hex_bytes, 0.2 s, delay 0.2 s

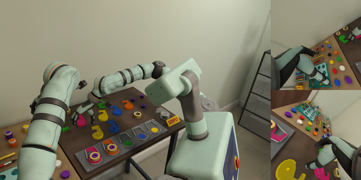R -194 620 771, 0 100 -1, -93 0 -37, 60, tips 13 3 105, 18 75 106, 3 76 106. L -256 435 560, 0 100 0, 88 0 -47, 81, tips 13 10 103, 18 -89 104, 3 -90 105. Base. Camera 689, 3 49 87, 100 -6 0

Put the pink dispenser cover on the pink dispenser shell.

6987EF86E804805742414800800800800800800800800800800800800800800800000800800800800800800800800800800800800
